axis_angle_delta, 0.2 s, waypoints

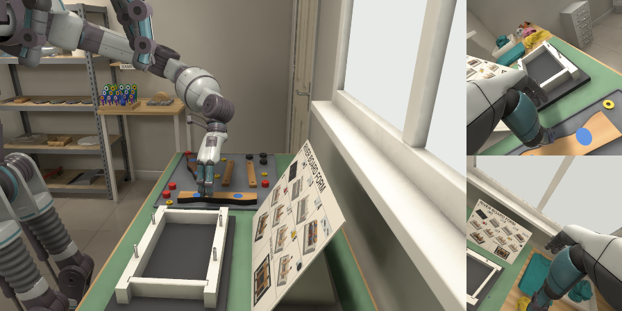R 498 -461 533, 0 0 -100, 100 0 0, 119, tips 21 -14 152, 30 130 154, 6 130 155. L 569 71 90, -1 1 -100, 3 100 1, 62, tips 21 -17 153, 33 -99 154, 9 -99 154. Base. Camera 699 -873 561, -5 93 -36, 100 5 -1

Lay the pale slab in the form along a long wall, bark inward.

right position: 0.0 0.0 0.0; rotation: -0.40 0.88 -0.26 0.1; thumb: 0.0 0.0 0.0
left position: 1.2 3.5 -1.1; rotation: -0.43 -0.18 0.88 0.5; gripper: 6.2; thumb: 0.0 0.0 0.0; index: 0.0 0.0 0.0; middle: 0.0 0.0 0.0
base: 0.0 0.0 0.0
